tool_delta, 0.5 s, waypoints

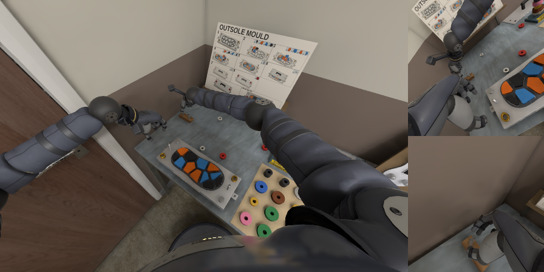R -126 553 635, -40 92 3, 9 0 100, 31, tips 15 24 124, 24 70 125, 6 70 126, -10 40 66, -22 39 59. L -191 457 369, 0 100 1, -62 1 -79, 33, tips 14 -13 124, 15 -80 126, 6 -43 74, -10 -40 66, -21 -39 59. Base. Head -14 52. Camera 630, 0 79 61, 100 0 0

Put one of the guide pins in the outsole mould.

R497507512499500500499t500501500i500499500m500497500r500500500l500500499 L501500500500500499501t500500500i500500500m500500500r500500500l500500500 B500500500 E500500
